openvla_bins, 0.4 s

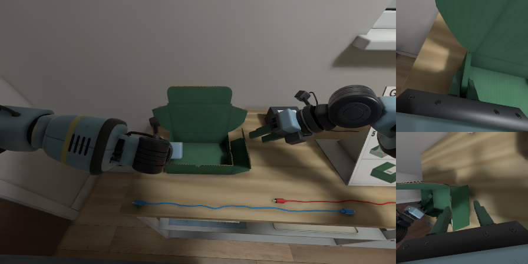R 195 16 445, -54 32 77, 84 22 50, 53. L -101 57 527, 2 3 100, 100 1 -2, 9. Base. Camera 453, 0 -67 -74

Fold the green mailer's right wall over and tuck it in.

133 134 155 130 128 189 123 128 128 128 128 128 128 15 128 128 128
